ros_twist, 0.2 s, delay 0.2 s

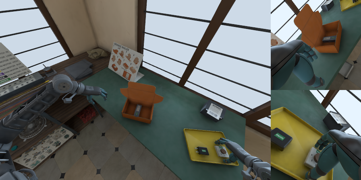R 524 -397 21, 0 0 -100, 93 37 1, 76, tips 15 1 125, 21 92 125, 4 92 125, -13 93 122. L 414 396 179, 1 1 -100, -79 62 0, 60, tips 14 -10 124, 21 -84 125, 4 -84 125, -13 -84 121. Base. Camera 229 35 677, 58 29 -76, 45 -89 0

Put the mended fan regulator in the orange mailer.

right_twist: {linear: {x: 0.000, y: 0.000, z: 0.000}, angular: {x: 0.00, y: 0.00, z: 0.00}}
right_gripper: {position: 0.063}
right_thumb: {thumb_x: 0.001, thumb_y: 0.011, thumb_z: 0.000}
right_index: {index_x: 0.000, index_y: -0.021, index_z: 0.000}
right_middle: {middle_x: 0.000, middle_y: -0.021, middle_z: 0.000}
right_ring: {ring_x: 0.000, ring_y: -0.021, ring_z: 0.000}
left_twist: {linear: {x: 0.000, y: 0.000, z: 0.000}, angular: {x: 0.00, y: 0.00, z: 0.00}}
left_gripper: {position: 0.060}
left_thumb: {thumb_x: 0.000, thumb_y: 0.000, thumb_z: 0.000}
left_index: {index_x: 0.000, index_y: 0.000, index_z: 0.000}
left_middle: {middle_x: 0.000, middle_y: 0.000, middle_z: 0.000}
left_ring: {ring_x: 0.000, ring_y: 0.000, ring_z: 0.000}
cmd_vel: {linear: {x: 0.000, y: 0.000}, angular: {z: 0.00}}
